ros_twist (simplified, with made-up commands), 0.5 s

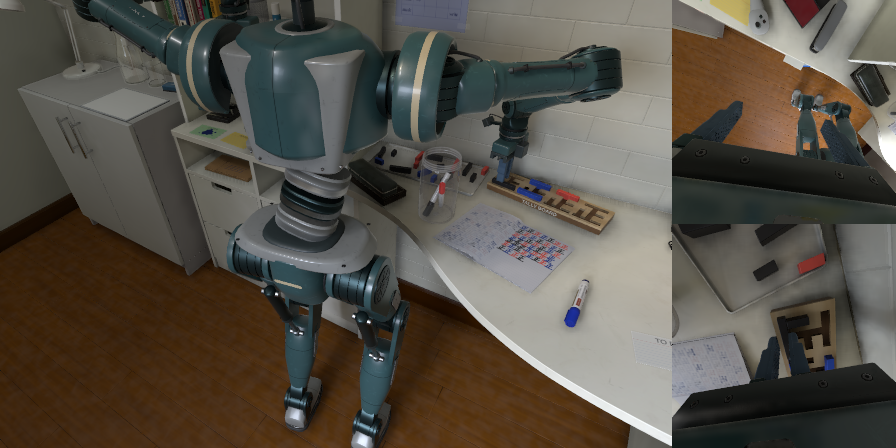R 451 -365 56, 0 0 -100, 92 -39 0, 14. L 313 337 355, 0 0 -100, 0 -100 0, 110. Base. Camera -684 -364 756, 71 33 -63, 38 -92 -5

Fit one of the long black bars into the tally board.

right_twist: {linear: {x: 0.046, y: 0.196, z: 0.020}, angular: {x: 0.10, y: -0.03, z: 0.21}}
right_gripper: {position: 0.061}
left_twist: {linear: {x: 0.000, y: 0.000, z: 0.000}, angular: {x: 0.00, y: 0.00, z: 0.00}}
left_gripper: {position: 0.110}
cmd_vel: {linear: {x: 0.000, y: 0.000}, angular: {z: 0.000}}
